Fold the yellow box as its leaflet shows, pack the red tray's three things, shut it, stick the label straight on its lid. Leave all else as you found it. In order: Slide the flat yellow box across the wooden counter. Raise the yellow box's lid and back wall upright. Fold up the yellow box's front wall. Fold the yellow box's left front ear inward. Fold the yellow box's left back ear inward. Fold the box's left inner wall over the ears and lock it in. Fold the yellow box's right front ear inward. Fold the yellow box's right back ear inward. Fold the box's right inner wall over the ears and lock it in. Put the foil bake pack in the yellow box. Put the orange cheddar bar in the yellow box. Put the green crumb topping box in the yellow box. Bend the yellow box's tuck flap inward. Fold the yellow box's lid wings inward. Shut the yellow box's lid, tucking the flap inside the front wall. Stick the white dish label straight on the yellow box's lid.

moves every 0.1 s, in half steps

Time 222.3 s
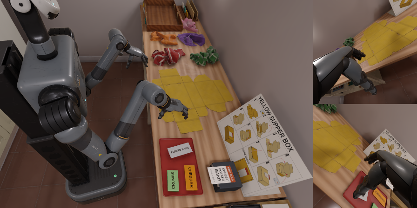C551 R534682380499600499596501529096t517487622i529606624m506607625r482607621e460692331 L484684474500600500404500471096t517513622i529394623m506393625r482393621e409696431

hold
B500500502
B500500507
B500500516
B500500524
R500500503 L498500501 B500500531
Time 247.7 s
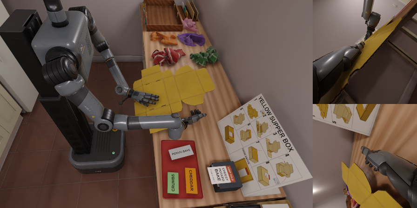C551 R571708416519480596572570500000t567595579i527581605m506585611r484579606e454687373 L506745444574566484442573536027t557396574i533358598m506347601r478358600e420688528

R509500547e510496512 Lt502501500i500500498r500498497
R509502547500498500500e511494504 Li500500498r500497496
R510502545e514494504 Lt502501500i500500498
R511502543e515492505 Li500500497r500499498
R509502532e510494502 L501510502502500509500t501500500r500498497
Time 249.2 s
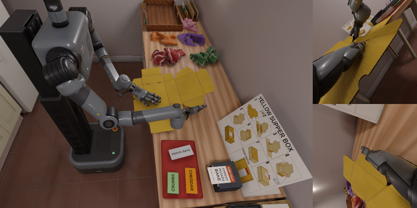C551 R574708430518480596572570501000t567595579i527582605m506585611r484579606e458685375 L501743445538592487416540537031t560398574i534356593m506344597r478354593e411688530

Ri500498500 L490502504506498532500t498499500m500506507r501507507
L490506504507498526500
Li500502504m500507508r501504505
Li499503504m500507508r500503505
R500500500 L495514504502500509500i499504505
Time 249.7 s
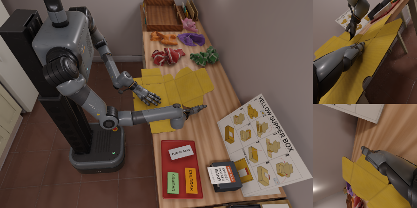C551 R574709430518480596571570501000t567595579i527581605m506585611r484579606e458685375 L499742445526596490412528537031t558397574i534355594m506344597r478355595e416686532

Li499505506m500508509r501504506
Li499505506m500508509
R496490501502494496500 Li499505507m500508510r501505505
R487476503508484488500 Lm500509510r500504504
R480464501510480481500i500498500 Lm500510511r501504504
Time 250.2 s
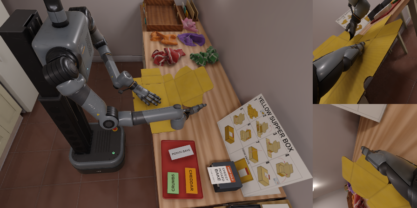C551 R572706430512477597574567507000t567595579i527581605m506585611r484579606e459685375 L499741445527596489412529537030t558397574i533356596m506345599r478356597e416686533

R472460498512482477500 Li499507507r501504504
R465462493513482475500 Li499507508
R461464492512480474500 Li499507507r500504504
R459468493510480475500 Li499505505m500509509r500503503
R459474493507480475500 Li499504504
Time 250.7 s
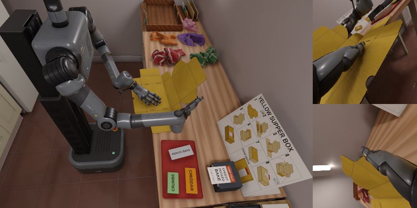C551 R562695429489467594584547527000t567595579i527581605m506585611r484579606e457686374 L499741445527596489412530537028t558397574i533358598m506347602r478358598e416686533

R459480493506478473500 Li500503502m500509509r500502503
R461486494505478475500 Lr500501502
R462490496503476476500 Li500503501m500508508
R462492496500476476500i500500499
R475496495501484483500i500501500 Lr500501501
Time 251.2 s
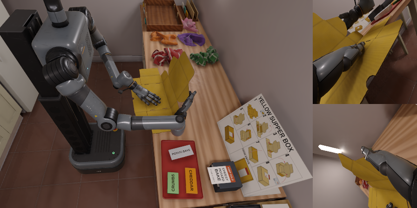C551 R549691427462470587585525546000t567595579i527579605m506585611r484580606e458685372 L499741445527596489412530537028t558397574i533358597m506347601r478357598e415686533

R490500498502492493500r500498500
Li500501501r500501501
Ri500501500 Li500501501
R501502502498500501500r500498499 Li500501501
R490500501498492494500r500498499
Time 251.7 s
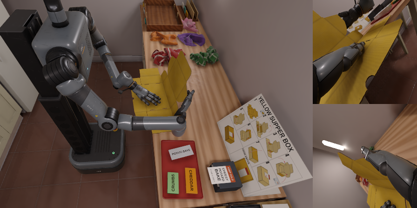C551 R548691427458471586585522549000t567595579i527581605m506585611r484580606e459684372 L499741445527596489412529537028t558397574i533357595m506346600r478356597e415686532

R473500500497482484500r500497500 Lm500510510
R465500499496476477500 L498518501502500509500i500501502
R461502497493476474500 L501520502501500504500m500510511
R459504496492478470500 L501520502500500503500i500502503m500510511r500501501
R459508496492480470500r500499500 L501520502498500501500i499503504
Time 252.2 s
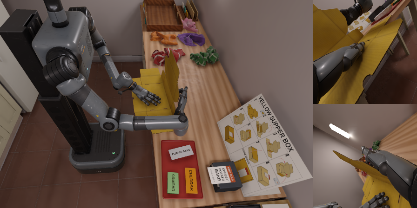C551 R537691426437488577577507564000t567595579i527581605m506585611r484578606e461682371 L499742445530595488413533537029t558397574i533357595m506346601r478356597e414687532

R462512496491482468500 L501520502498500501500i499504505
R463518497491482468500 L501520502499500498500
R466520498491484468500 L501518502499500498500i499505505m500509509
R469522498491484468500 L501518502499500498500i499504505
R470524499490486467500r500501500
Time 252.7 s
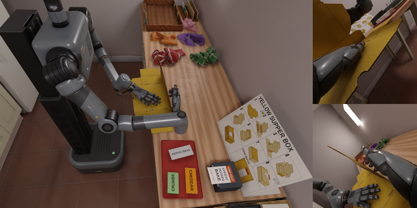C551 R527696425426516566565490575000t567595579i527581605m506585611r484577605e460683368 L500743444538591484416541535027t558397574i533359597m506348603r478357598e409689529

R470524499490486467500 Lr500499500
R472526501488488468500r500502501 Li499503503
R477528501488490468500 L500514503502500506500m500507507
R480534501487490466500
R486538502484492466500 Lr500499499
